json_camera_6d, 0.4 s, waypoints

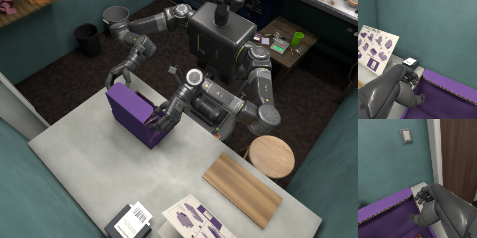R -250 -111 937, -5 99 13, -99 -3 -17, 34, tips 15 23 124, 21 74 125, 4 70 125, -13 70 122, -27 72 109. L -99 4 873, -79 41 45, -6 -79 62, 34, tips 15 -23 124, 20 -75 125, 4 -70 125, -12 -70 122, -27 -72 110. Base. Camera 1804, 2 -50 -86
{"right": {"position": [-0.250, -0.111, 0.937], "rotation": [0.164, 0.134, -0.977, -0.985, -0.025, -0.169], "gripper": 0.034, "thumb": [0.015, 0.023, 0.124], "index": [0.021, 0.074, 0.125], "middle": [0.004, 0.070, 0.125], "ring": [-0.013, 0.070, 0.122], "little": [-0.027, 0.072, 0.109]}, "left": {"position": [-0.099, 0.004, 0.873], "rotation": [-0.609, -0.463, -0.644, -0.055, -0.785, 0.617], "gripper": 0.034, "thumb": [0.015, -0.023, 0.124], "index": [0.020, -0.075, 0.125], "middle": [0.004, -0.070, 0.125], "ring": [-0.012, -0.070, 0.122], "little": [-0.027, -0.072, 0.110]}, "base": [0.000, 0.000, 0.000]}

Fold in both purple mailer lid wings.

{"right": {"position": [-0.274, -0.113, 0.933], "rotation": [0.210, 0.124, -0.970, -0.978, 0.041, -0.206], "gripper": 0.037, "thumb": [0.015, 0.019, 0.124], "index": [0.021, 0.070, 0.125], "middle": [0.004, 0.074, 0.125], "ring": [-0.013, 0.075, 0.122], "little": [-0.027, 0.077, 0.109]}, "left": {"position": [-0.097, 0.024, 0.858], "rotation": [-0.602, -0.503, -0.620, 0.019, -0.785, 0.619], "gripper": 0.037, "thumb": [0.015, -0.020, 0.124], "index": [0.021, -0.071, 0.125], "middle": [0.004, -0.073, 0.126], "ring": [-0.012, -0.075, 0.122], "little": [-0.027, -0.077, 0.109]}, "base": [0.000, 0.000, 0.000]}
